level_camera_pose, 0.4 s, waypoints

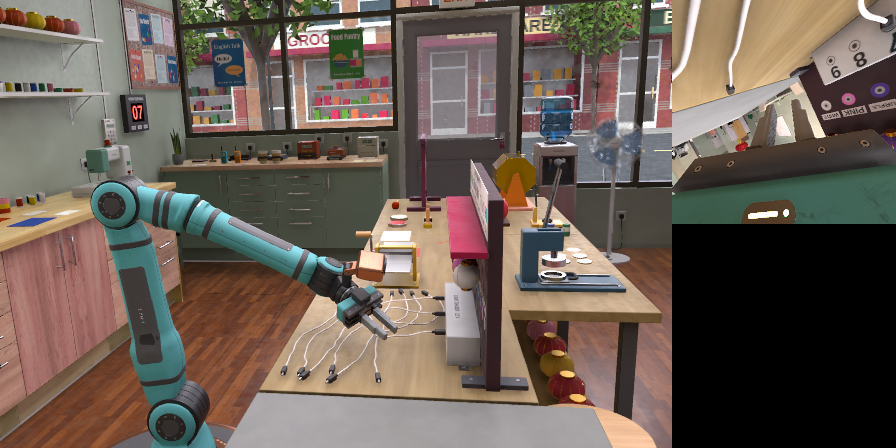R 96 533 1245, 62 39 -68, 78 -23 58, 22. Camera 611, -1 22 98, 100 4 0
R524633561562539432578477558022

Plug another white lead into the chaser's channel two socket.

R518636551530549418595487527022
